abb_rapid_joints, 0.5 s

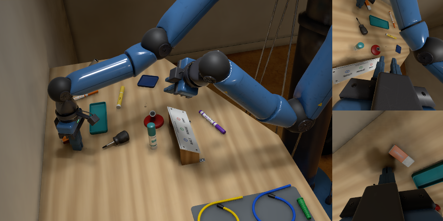R joints 8 48 41 0 -89 39, 685 -298 812, 0 0 -100, -73 -68 0, 2. L joints -26 15 122 44 -102 13, 427 -122 1019, 4 -77 -63, -62 -52 59, 20. Torso joints 629. Base. Camera 958 630 1681, -43 -64 -63, -79 60 -7
T_ROB_R: MoveAbsJ [7.8,47.9,41.2,0.1,-89.0,39.5], vmax, fine, tool0;
T_ROB_R: g_MoveTo 2.3;
T_ROB_L: MoveAbsJ [-26.1,15.5,121.6,43.6,-102.0,12.6], vmax, fine, tool0;
T_ROB_L: g_MoveTo 20.1;
Set_torso [629.2];
Set_base [0.0,0.0,0.0];

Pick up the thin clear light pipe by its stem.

T_ROB_R: MoveAbsJ [7.7,46.9,46.2,0.1,-93.1,39.5], vmax, fine, tool0;
T_ROB_R: g_MoveTo 0.0;
T_ROB_L: MoveAbsJ [-26.1,15.4,121.7,43.6,-102.0,12.6], vmax, fine, tool0;
Set_base [0.1,0.0,0.0];
